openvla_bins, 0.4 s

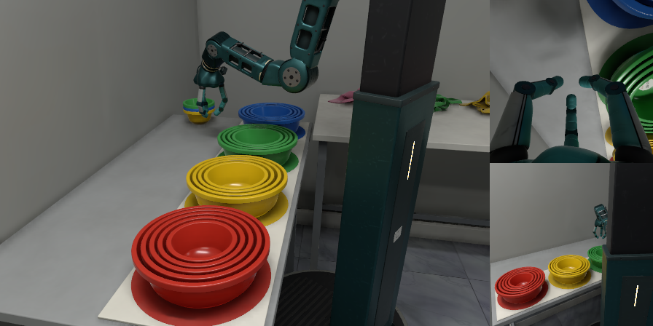R -121 -176 1322, -4 88 47, 52 42 -74, 30, tips 0 -24 153, 20 12 153, -20 11 152. Base. Camera 495, -1 -91 -40

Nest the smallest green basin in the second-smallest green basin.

116 98 198 128 132 130 52 128 128 128 128 128 128 128 128 128 128 128 128
